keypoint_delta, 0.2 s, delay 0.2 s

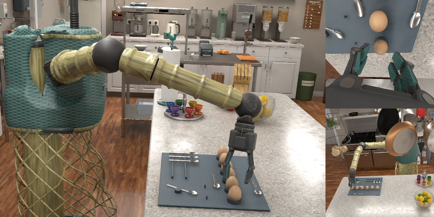R 265 567 1207, -11 96 -27, 92 0 -38, 58. Base. Camera 665, 1 28 96, 100 -4 0

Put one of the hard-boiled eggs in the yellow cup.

R500543499500501501500501501 B500500500
